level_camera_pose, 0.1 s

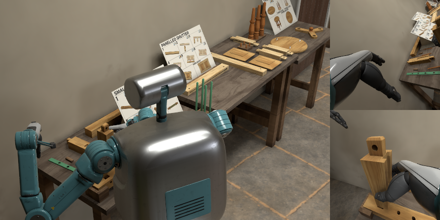R -253 1172 1599, -45 73 -52, -78 -3 63, 49, tips 14 14 124, 21 78 125, 4 78 126. L -496 1035 1451, -9 91 42, 17 42 -89, 96, tips 15 12 123, 21 -106 124, 4 -106 125. Base. Camera 1387, 0 52 85, 100 0 0
R437793650455573448422497563049t500500500i500500500m500500500 L376759613491591542517542411096t500500500i500500500m500500500 B500500500

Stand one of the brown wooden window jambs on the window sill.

R435793647456571445422499562034t503531493i499480496m500488497
